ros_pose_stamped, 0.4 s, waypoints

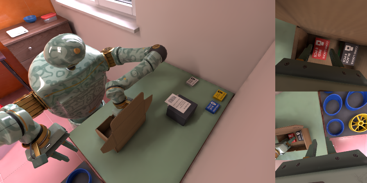R 494 -222 183, 25 18 -95, 5 -98 -17, 29. L 497 62 34, 33 2 -94, 6 -100 0, 59. Base. Camera 801 -160 686, -48 46 -75, 74 68 -6
right_pose: {position: {x: 0.4939, y: -0.2218, z: 0.1825}, orientation: {x: -0.988, y: -0.016, z: -0.128, w: 0.090}}
right_gripper: {position: 0.0293}
left_pose: {position: {x: 0.4975, y: 0.0621, z: 0.0343}, orientation: {x: -0.986, y: -0.028, z: -0.166, w: 0.006}}
left_gripper: {position: 0.0585}
base: {forward: 0.0000, left: 0.0000, turn_left: 0.000}

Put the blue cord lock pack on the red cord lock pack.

right_pose: {position: {x: 0.4935, y: -0.2217, z: 0.1830}, orientation: {x: -0.988, y: -0.016, z: -0.128, w: 0.090}}
left_pose: {position: {x: 0.4914, y: 0.0961, z: 0.1109}, orientation: {x: -0.986, y: -0.024, z: -0.167, w: 0.005}}
base: {forward: 0.0000, left: 0.0001, turn_left: 0.000}
